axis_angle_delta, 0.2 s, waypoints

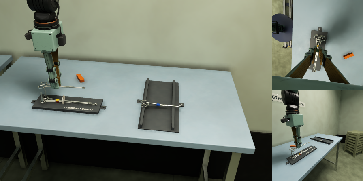R 651 -83 110, 1 -1 -100, 100 1 1, 15. Camera -389 -515 746, 85 8 -53, 11 -99 3

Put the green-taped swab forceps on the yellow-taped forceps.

position: -0.1 0.2 -0.7; rotation: 0.82 0.57 -0.06 1.0; gripper: 0.0
